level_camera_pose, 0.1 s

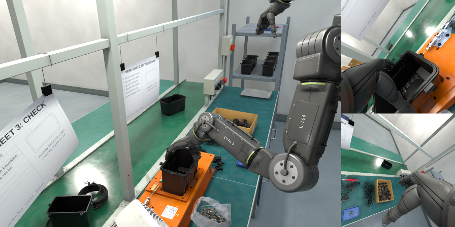R 370 157 1079, 0 100 0, -36 0 93, 81, tips 13 -10 103, 18 89 104, 3 90 105, -11 90 102, -24 88 86. L 26 562 812, -9 99 -10, 87 3 -50, 81, tips 13 14 101, 18 -99 98, 3 -94 103, -11 -94 101, -23 -90 84. Camera 1502, -1 41 91, 100 3 0
R593539520500600500464500593081t500500500i500500500m500500500r500500500l500500500 L506640453491599490587503450081t500500500i500500500m500500500r500500500l500500500

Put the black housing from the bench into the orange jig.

R593539520500600500465500593081 L506640453492599493586503449081t498488503i500504503m500505501r501506502l500501501
